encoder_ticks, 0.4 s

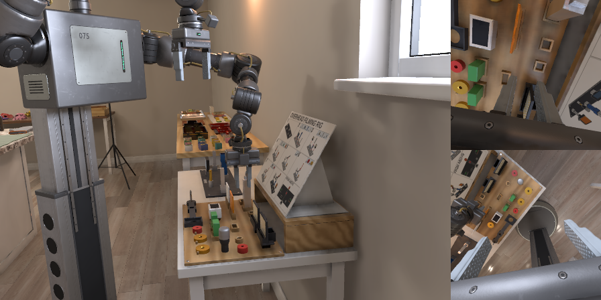R joints 143 -11 -131 99 -30 44 -155, 456 28 508, 0 0 -100, 0 -100 0, 110. L joints 75 35 -107 99 -66 -16 102, 465 257 137, 0 0 -100, 77 64 0, 28. Torso joints 901. Base. Camera 1091 -810 512, -53 82 -20, 84 54 -4
3672,1927,559,3176,1705,2546,279,110,2896,2446,829,3170,1297,1864,3205,28,901,0,0,2048

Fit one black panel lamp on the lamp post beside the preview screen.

3672,1927,560,3176,1705,2546,279,110,2888,2314,842,2941,1306,1933,3123,28,901,0,0,2048
